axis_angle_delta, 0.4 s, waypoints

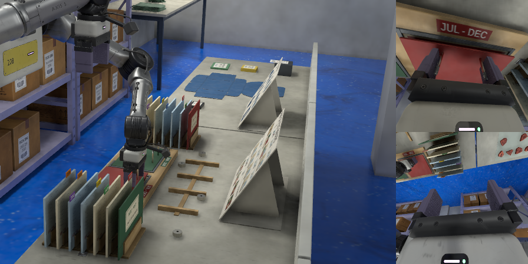R 419 -280 540, 0 0 -100, 0 -100 0, 94. L 402 136 68, -2 -2 -100, 2 -100 2, 86. Base. Camera 922 -1574 862, -17 93 -33, 98 20 6

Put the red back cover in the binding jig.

right position: 0.0 0.0 0.0
left position: 0.3 0.3 -1.2; rotation: -0.59 0.80 0.06 0.3; gripper: 7.6
base: 0.0 -0.1 0.0
